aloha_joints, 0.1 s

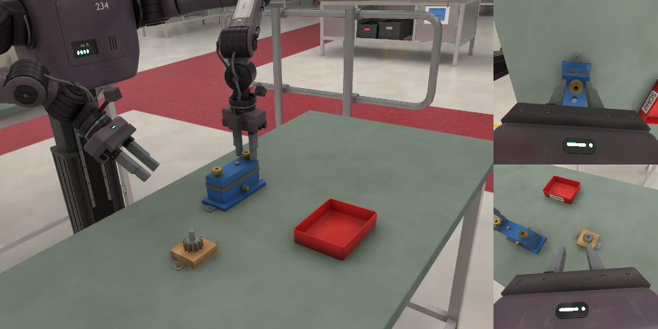R joints 53 66 -66 127 -42 -29 -87, 495 -121 177, 58 40 -71, 57 -82 0, 39. L joints 98 41 -115 103 -70 2 66, 465 191 97, 0 0 -100, 99 10 0, 37. Torso joints 825. Base. Camera 1230 -542 552, -66 63 -42, 71 70 -6
[1.714, 0.722, -2.008, 1.789, -1.217, 0.030, 1.152, 0.33, 0.923, 1.153, -1.153, 2.221, -0.735, -0.506, -1.514, 0.35, 0.825, 0.000, 0.000, 0.000]

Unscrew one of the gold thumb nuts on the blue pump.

[1.729, 0.703, -2.061, 1.783, -1.171, 0.036, 0.688, 0.33, 0.904, 1.152, -1.166, 2.211, -0.701, -0.513, -1.545, 0.35, 0.834, 0.000, 0.000, 0.000]
